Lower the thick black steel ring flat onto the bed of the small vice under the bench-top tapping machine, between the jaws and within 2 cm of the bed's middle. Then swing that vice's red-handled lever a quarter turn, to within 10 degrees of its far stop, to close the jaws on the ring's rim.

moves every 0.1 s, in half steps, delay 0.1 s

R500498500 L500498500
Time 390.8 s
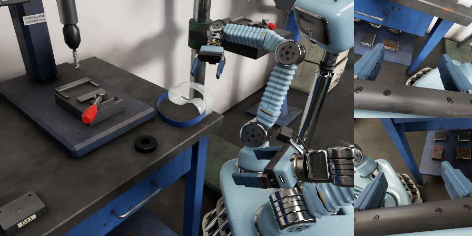C533 R532626524471554421409509539094e612599522 L546620386438553557564492577094e648616386

R500492500 L500492500
R500478500e500482500 L500478500e500482500
R500460500e500464500 L500460500e500464500
R500446500e500450500 L500446500e500450500
R500442500e500450500 L500442500e498448501
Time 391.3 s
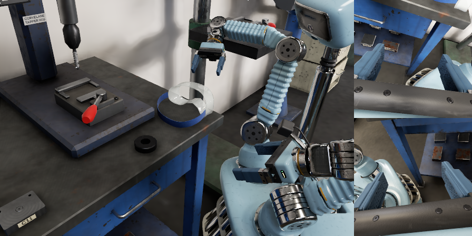C533 R532621524471554421409509539094e612596522 L546615386438553557564492577094e648613386

R500444500e500452500 L500444500e498450501
R500452500e500452500 L500452500e500454500
R500466500e502456499 L500466500e504460500
hold
hold
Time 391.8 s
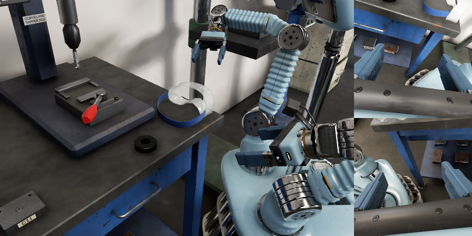C533 R532610524471554421409509539094e612584522 L545604386438553557564492577094e648602386

hold
hold
hold
L480492506499494498500
L455488513497488499500
L425482522495482498500
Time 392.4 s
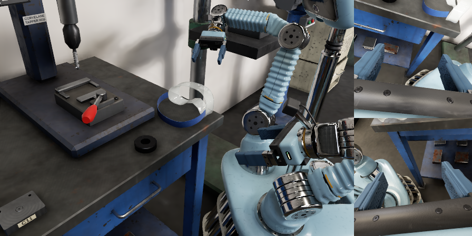C533 R532610524471554421409509540094e612583522 L545604386437554557563492577094e648600386

L408480527495476498486
L396480530494474497500
L393484532494472497500
L393488532493472499500
L392494531493472499500
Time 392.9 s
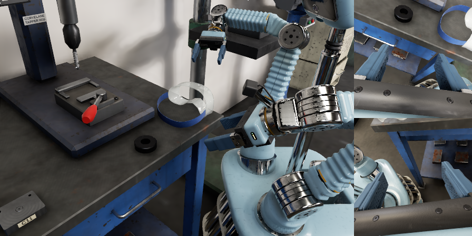C533 R532610524471554421409509540094e612583522 L524601392430558542548494588080e636591391

L393504530493472499500
L397514528495472498500
L416518522496478500500
L440516514496484500500
L467510506498490501500
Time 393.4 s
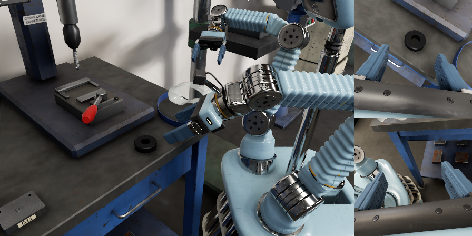C533 R532610524471554421409509540094e612583522 L499603399425562523528499596080e621584396

hold
L500498500
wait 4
L502496499
hold
hold
L491504505498498501500
